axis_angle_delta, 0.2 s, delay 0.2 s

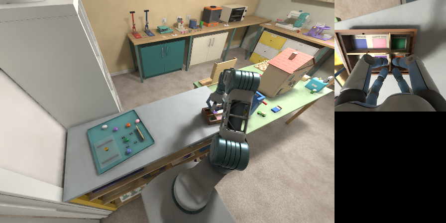R 441 -457 874, 0 0 -100, 84 54 0, 23, tips 0 -21 157, 21 0 158, 0 21 158, -21 0 158. Base. Head -25 49. Camera 11 129 1564, 60 -28 -75, -43 -91 0

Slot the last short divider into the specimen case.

position: 0.3 4.7 4.0; rotation: -0.63 -0.75 0.21 9.2; gripper: 4.1; thumb: 0.0 -0.9 0.0; index: 0.9 0.0 0.0; middle: 0.0 0.9 0.0; ring: -0.9 0.0 0.0
base: 0.0 0.0 0.0
